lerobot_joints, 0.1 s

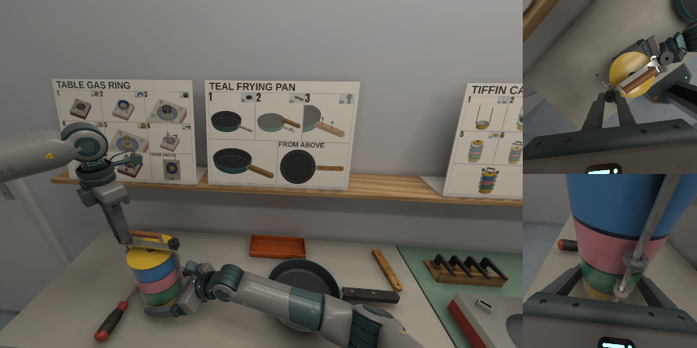R joints 50 -1 -79 84 -130 34 -2, 538 344 26, 16 85 -50, 98 -19 0, 115. L joints 109 65 -101 109 -81 93 12, 541 412 248, 0 0 -100, -52 -85 0, 25. Torso joints 729. Base. Head 5 28. Camera 146 11 663, 88 8 -47, 9 -100 0
{"right_j1.pos": 49.7, "right_j2.pos": -0.5, "right_j3.pos": -79.0, "right_j4.pos": 83.5, "right_j5.pos": -130.1, "right_j6.pos": 34.0, "right_j7.pos": -1.7, "right_grip.pos": 90, "left_j1.pos": 108.8, "left_j2.pos": 65.2, "left_j3.pos": -101.2, "left_j4.pos": 108.9, "left_j5.pos": -80.9, "left_j6.pos": 93.2, "left_j7.pos": 11.7, "left_grip.pos": 20, "t1.pos": 729.5, "forward.pos": 0.0, "left.pos": 0.0, "turn_left.pos": 0.0, "pan.pos": 5.0, "tilt.pos": 28.1}

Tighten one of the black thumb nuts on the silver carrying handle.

{"right_j1.pos": 49.9, "right_j2.pos": -0.5, "right_j3.pos": -79.2, "right_j4.pos": 83.4, "right_j5.pos": -129.6, "right_j6.pos": 34.0, "right_j7.pos": -1.9, "right_grip.pos": 82, "left_j1.pos": 108.4, "left_j2.pos": 65.2, "left_j3.pos": -100.7, "left_j4.pos": 108.8, "left_j5.pos": -81.0, "left_j6.pos": 93.3, "left_j7.pos": -21.1, "left_grip.pos": 0, "t1.pos": 729.4, "forward.pos": 0.0, "left.pos": 0.0, "turn_left.pos": 0.0, "pan.pos": 5.1, "tilt.pos": 28.1}
